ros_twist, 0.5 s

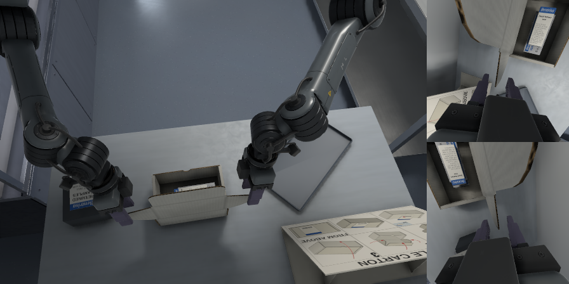R 533 -24 1046, 25 21 -95, 93 23 30, 41. L 447 277 1045, 32 -5 -94, -91 -29 -30, 40. Base. Camera 691 207 1792, -45 -5 -89, -12 99 0

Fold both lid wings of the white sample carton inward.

right_twist: {linear: {x: -0.012, y: 0.056, z: -0.009}, angular: {x: 0.08, y: 0.56, z: 0.08}}
right_gripper: {position: 0.041}
left_twist: {linear: {x: 0.019, y: -0.051, z: -0.010}, angular: {x: -0.37, y: 0.44, z: -0.09}}
left_gripper: {position: 0.040}
cmd_vel: {linear: {x: 0.000, y: 0.000}, angular: {z: 0.000}}
